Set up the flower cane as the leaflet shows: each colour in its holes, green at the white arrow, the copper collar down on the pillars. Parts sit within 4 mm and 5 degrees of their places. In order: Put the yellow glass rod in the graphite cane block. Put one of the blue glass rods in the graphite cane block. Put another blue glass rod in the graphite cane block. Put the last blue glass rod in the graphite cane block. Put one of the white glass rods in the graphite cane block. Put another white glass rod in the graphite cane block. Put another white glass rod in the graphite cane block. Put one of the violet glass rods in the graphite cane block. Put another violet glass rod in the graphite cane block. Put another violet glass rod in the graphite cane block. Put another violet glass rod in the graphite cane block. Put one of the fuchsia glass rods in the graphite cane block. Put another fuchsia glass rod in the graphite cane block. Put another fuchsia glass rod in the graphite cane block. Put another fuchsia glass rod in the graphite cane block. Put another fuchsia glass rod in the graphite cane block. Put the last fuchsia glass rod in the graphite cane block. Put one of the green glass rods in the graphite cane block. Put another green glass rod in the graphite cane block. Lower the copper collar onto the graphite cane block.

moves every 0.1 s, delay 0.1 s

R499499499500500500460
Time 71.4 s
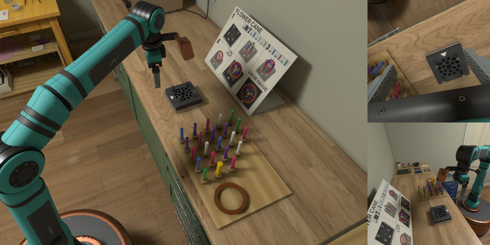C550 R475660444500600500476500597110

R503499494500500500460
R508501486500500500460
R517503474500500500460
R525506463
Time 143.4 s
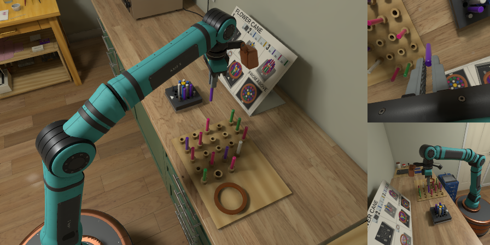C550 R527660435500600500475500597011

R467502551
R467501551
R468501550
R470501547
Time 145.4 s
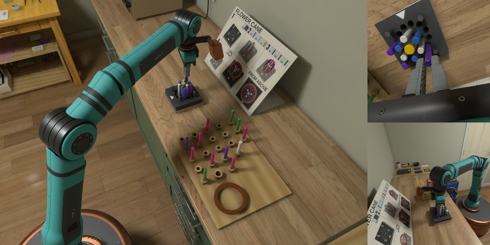C550 R505680470500600500476500597011

R499511498
hold
R499502499
hold
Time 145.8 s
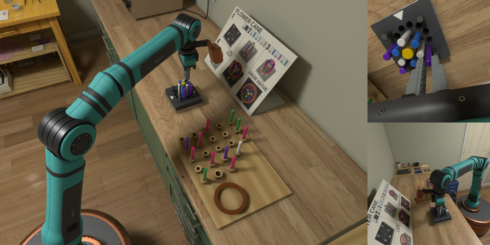C550 R505684470500600500476500597011

hold
R499498499500500500517
hold
hold
hold
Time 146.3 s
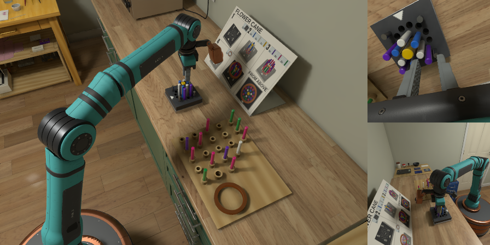C550 R505684470500600500476500597028

R500496497
R500492495
R500489486
R500489471
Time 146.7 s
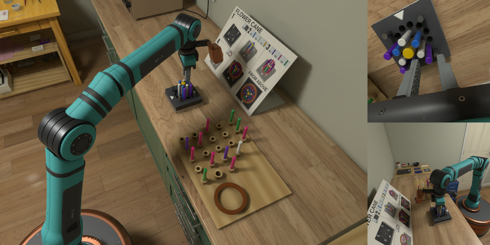C550 R505683470500600500476500597028

R500491454
R499495442
R498497436
R499498433
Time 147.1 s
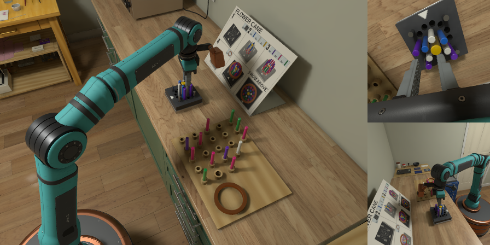C550 R505681456500600500476500597028

R500498433
R500498433
R499499432
R499499432
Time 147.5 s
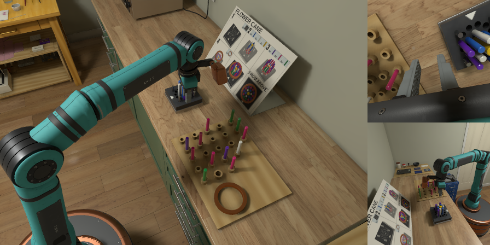C550 R506680433500600501476499597028

R499499432
R499500433
R499503438
R499508445
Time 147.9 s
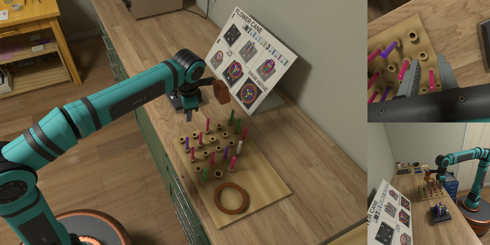C550 R506681409500600501476499597028

R500513459
R500517475
R500515488
R499509496
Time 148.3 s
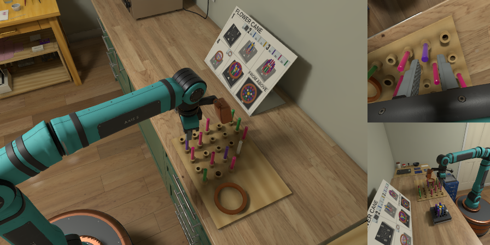C550 R506685393500600501476499597028

hold
hold
hold
hold
hold
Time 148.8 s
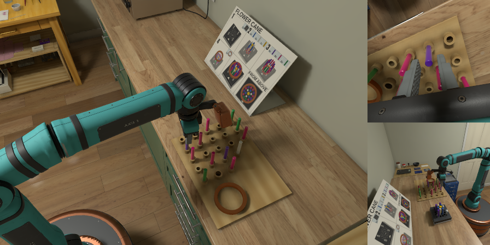C550 R506688392500600500476500597028

hold
hold
R499499500500500500472
hold
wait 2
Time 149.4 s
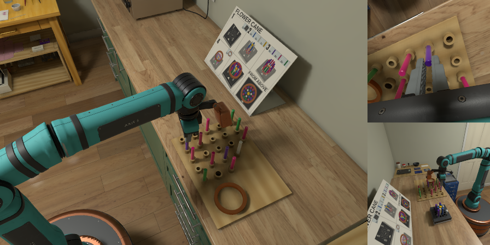C550 R506688392500600500476500597011

R499495499
R499488499
R499474499
R499460499
R499448503
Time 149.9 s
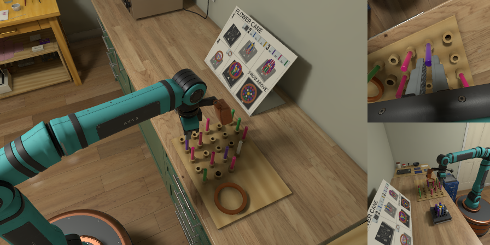C550 R506682392500600500476500597011

R498442510
R497448524
R495462541
R493479555
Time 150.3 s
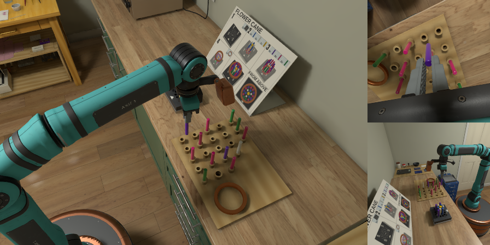C550 R505663397500600500476500597011

R492491563
R491499565
R491502565
R491502564
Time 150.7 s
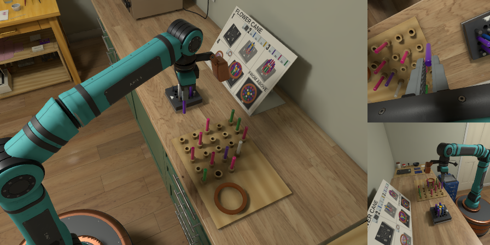C550 R503660416500600499476501597011

R492501564
R492502564
R492502564
R492502563
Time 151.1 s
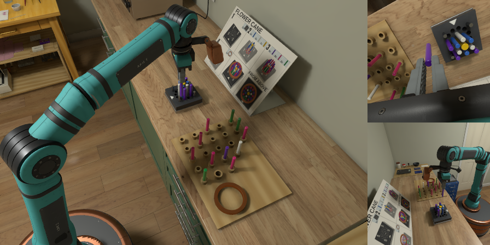C550 R500661443500600499476501597011

R492501561
R493501553
R494501541
R496500525
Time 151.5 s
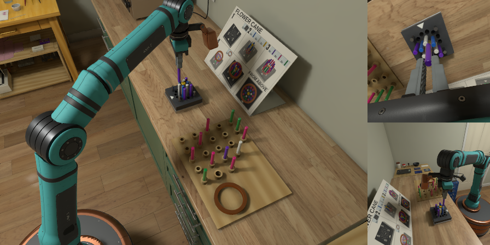C550 R497662464500600499476501597011

R498499511
hold
hold
hold
hold
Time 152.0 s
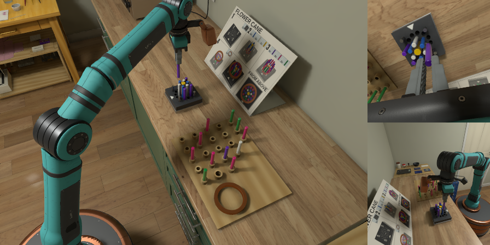C550 R497662469500600500476500597011

R499509499
R499521499
R499534499
R499538499
R499533499
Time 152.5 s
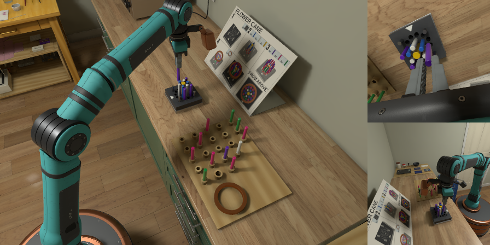C550 R497669469500600500475500597011

R499523498
R499514498
R499511498
R499511499
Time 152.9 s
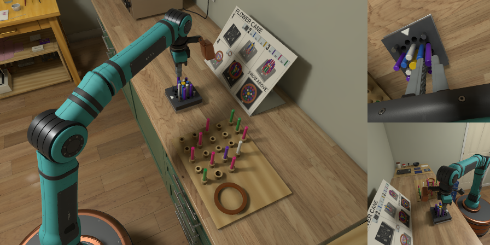C550 R497679469500600500475500597011

R499511499
R499508499
hold
hold
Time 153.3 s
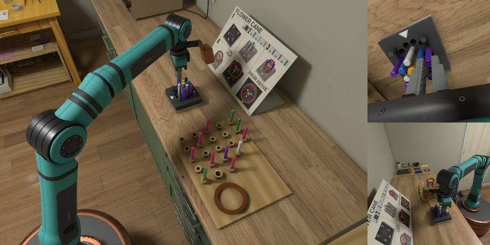C550 R497684469500600500476500597011

hold
R500498499500500500517
hold
hold
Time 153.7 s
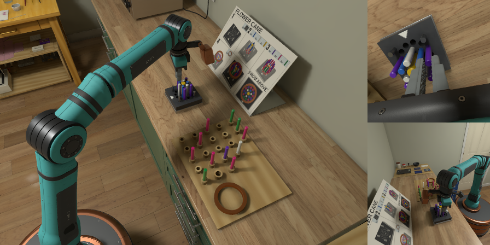C550 R497684469500600500476500597020

hold
R499498498
R500494497
R502490494
R508489483
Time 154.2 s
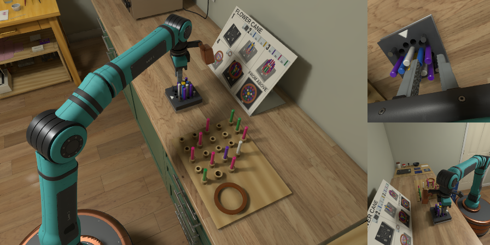C550 R497684469500600500475500597028

R514490469
R521493455
R525495448
R527498445
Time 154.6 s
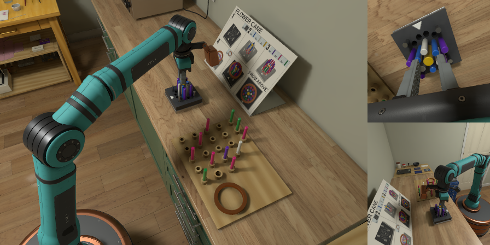C550 R501681460500600500476500597028

R528499445
R527499444
R528499444500500499500
R528499444
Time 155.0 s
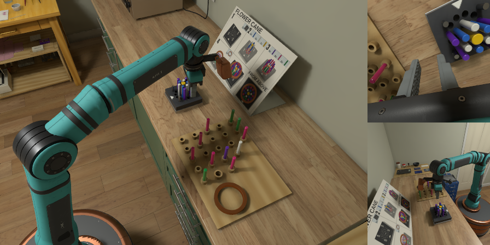C550 R510680443499600500476500597028

R527501445
R524506451
R519510459
R513515473
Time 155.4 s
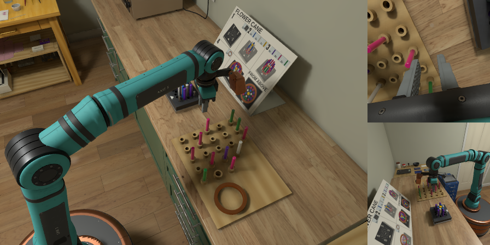C550 R522682421500600501476499597028

R507517484
R502512493
R500505497
hold
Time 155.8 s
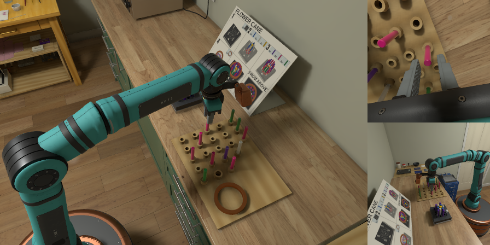C550 R525687414500600500476500597028

hold
R499499499500500500472
hold
hold
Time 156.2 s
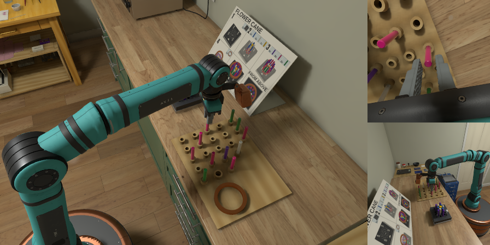C550 R525688414500600500476500597012

hold
R499497499
R499492499
R499483499
R500469499
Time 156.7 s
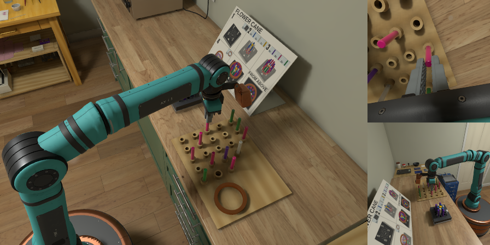C550 R525687414500600500476500597011

R499457499
R497448503
R492446509
R485454521
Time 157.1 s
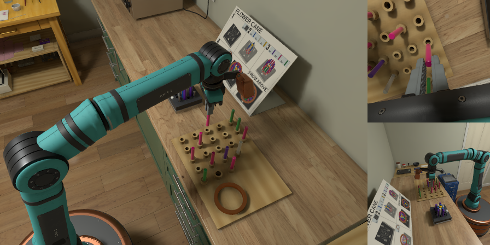C550 R525674415500600500476500597011

R477466533
R470481543
R467492548
R467500549
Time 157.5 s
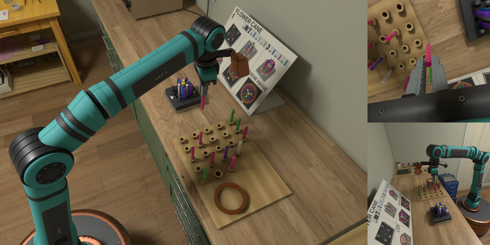C550 R518661425501600500476500597011

R467503549
R468503547
R469502544
R475501536
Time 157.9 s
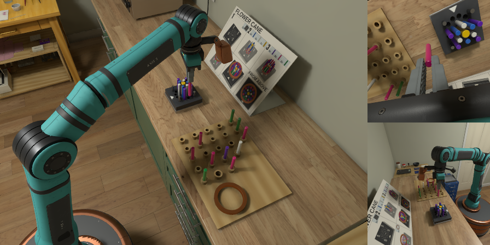C550 R507662443500600500476501597011

R481501526
R489500513
R495499504
hold
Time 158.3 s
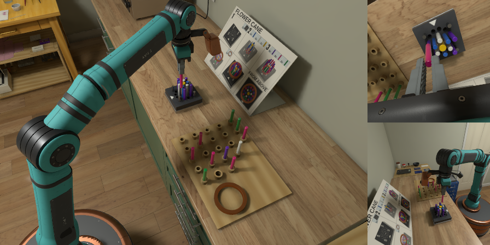C550 R499662454500600500475500597011

hold
R499509499
R499521500
R499534500
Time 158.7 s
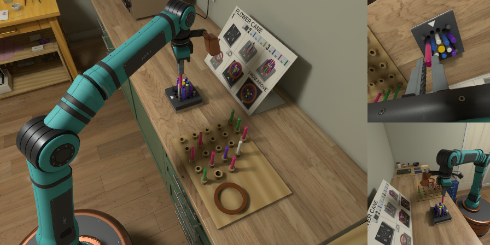C550 R499664454500600500476500597011

R499538500
R499532499
R499523498
R499515498
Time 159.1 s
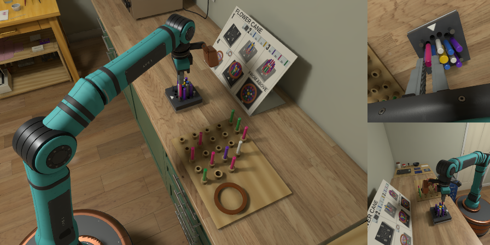C550 R499677455500600500475500597011

R499512499
R499511499
R499511499
R499508499
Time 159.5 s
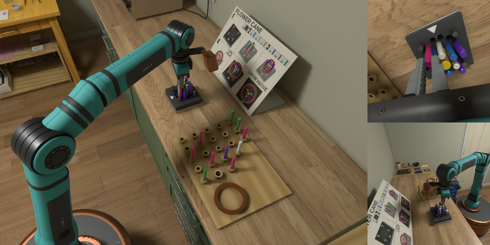C550 R499682455500600500476500597011

hold
hold
hold
R500498499500500500517
hold
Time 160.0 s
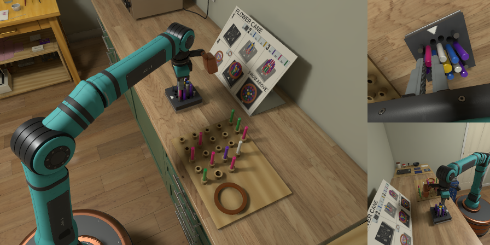C550 R499684455500600500476500597011

hold
hold
R499498498
R499495497
R501491493
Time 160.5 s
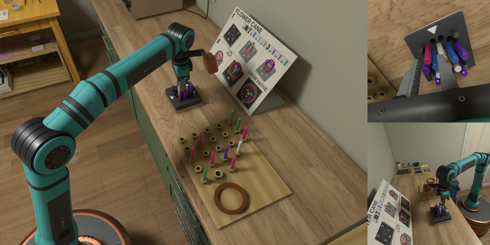C550 R499684455500600500476500597028

R505489482
R509490468
R514493455
R516495447
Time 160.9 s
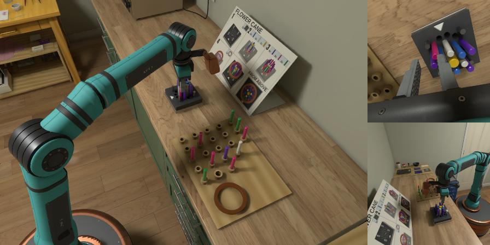C550 R501681450500600500476500597028

R518498443
R518498442
R518499442
R518499442
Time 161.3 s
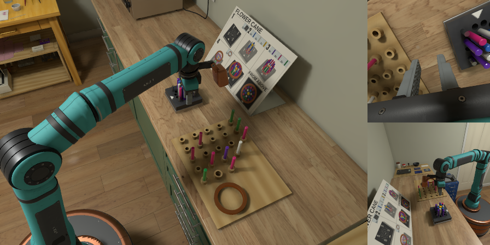C550 R507681430500600500476500597028

R518500442
R517501443
R516506450
R513510458
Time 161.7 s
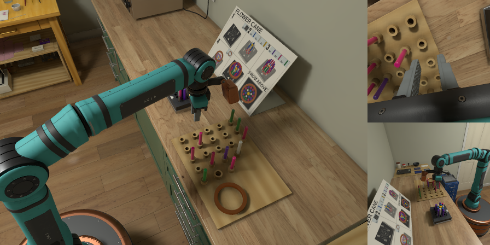C550 R514681410500600500476500597028

R509515472
R504517483
R501512493
hold
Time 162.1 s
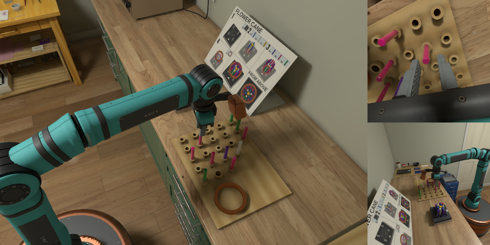C550 R518686398500600500476500597028

hold
hold
R499499499500500500472
hold
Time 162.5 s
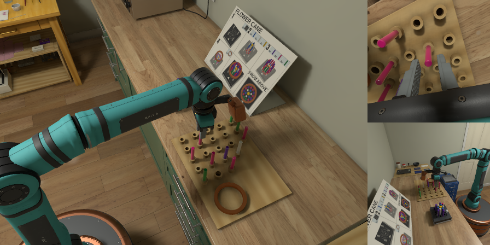C550 R518688398500600500476500597028

hold
hold
R499495499
R499489499
R499477499
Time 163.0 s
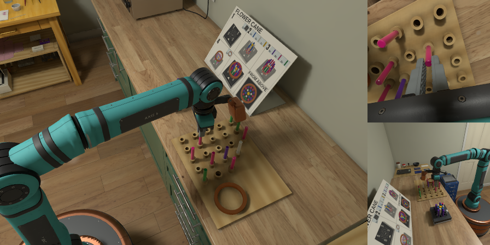C550 R518687398500600500476500597011

R499463499
R499451502
R498445507
R496449518
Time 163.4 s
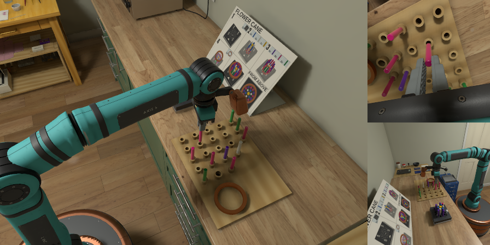C550 R518676398500600500476500597011

R494459533
R491474547
R490488555
R488497558
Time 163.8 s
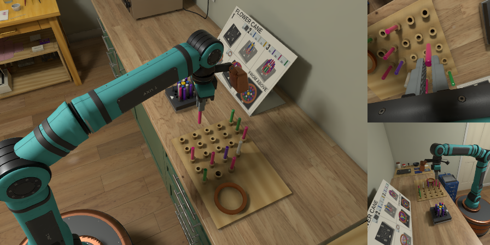C550 R516661408500600500476500597011

R488501558501500500500
R488502559
R489502558
R489502557
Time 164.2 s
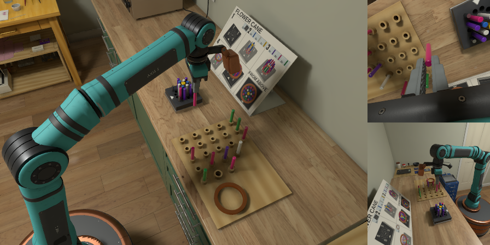C550 R512661429500600499475501597011

R489502555
R490501548
R492501538
R495500523
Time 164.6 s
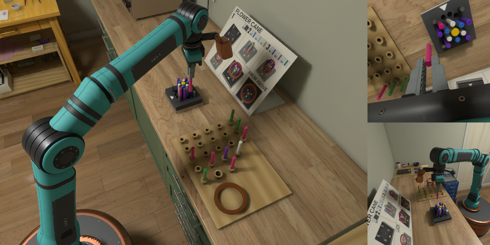C550 R509662450500600500475501597011

R497499510
hold
hold
hold
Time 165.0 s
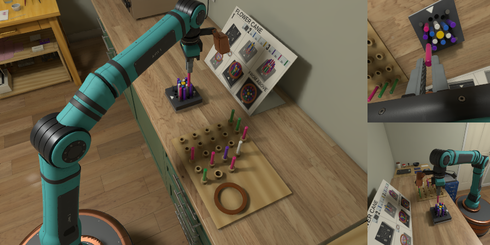C550 R507662456500600500476500597011

R499509499
R499521499
R499534499
R500538499
R499533499
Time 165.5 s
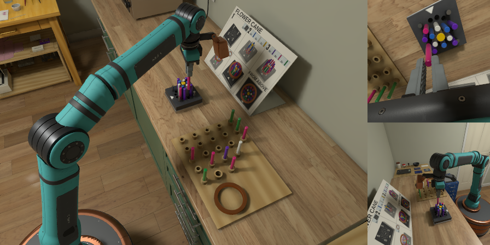C550 R507669456500600500476500597011

R499523499
R499514498
R499511498
R499511499
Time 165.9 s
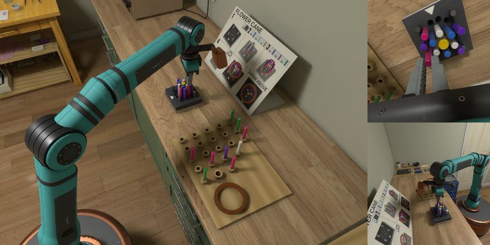C550 R507679456500600500476500597011

R499511499
R499508499
hold
hold
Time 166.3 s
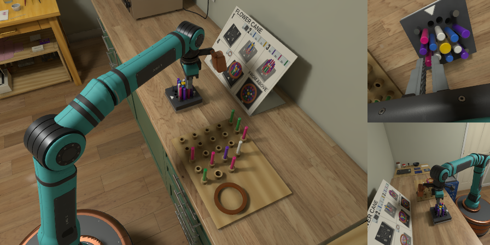C550 R507684456500600500476500597011

hold
R500498499500500500517
hold
hold
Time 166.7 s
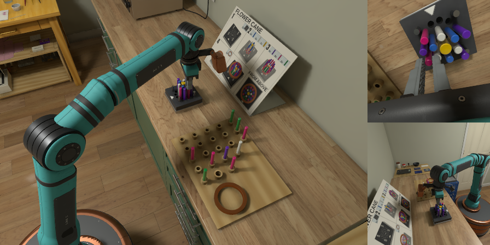C550 R508684456500600500476500597025

hold
R499498498
R499494497
R499491493
R500489480
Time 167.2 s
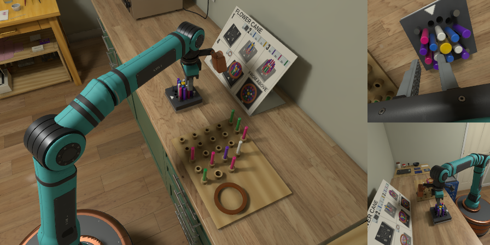C550 R508684456500600500476500597028

R500490465
R501493450
R501495441
R502498437
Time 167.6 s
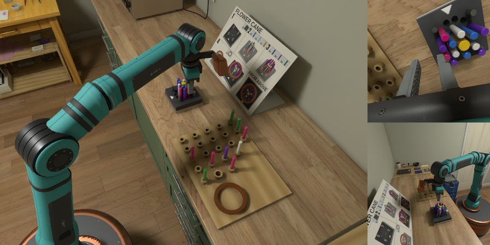C550 R508681448500600500476500597028

R502498436
R502499436
R501499436
R501499435
